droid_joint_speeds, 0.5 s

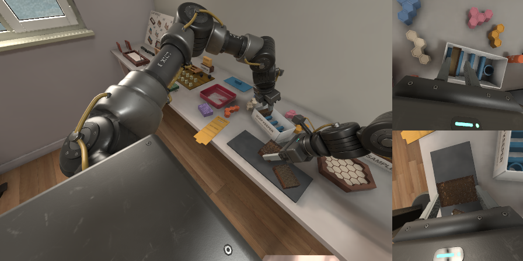R joints 85 7 -82 89 -66 0 -99, 516 101 70, 1 53 -85, 100 -1 0, 80. L joints 109 31 -122 84 -46 2 -51, 706 254 94, 46 -16 -87, -29 -96 2, 31. Torso joints 677. Base. Camera 100 61 521, 42 51 -75, 77 -64 0

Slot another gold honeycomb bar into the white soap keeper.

[-0.13, 0.21, 0.25, -0.06, 0.43, 0.04, -0.19, 0.31, 0.12, 0.30, 0.25, 0.35, 0.11, 0.15, 0.36, 0.62, 0.000, 0.000, 0.000, 0.000]
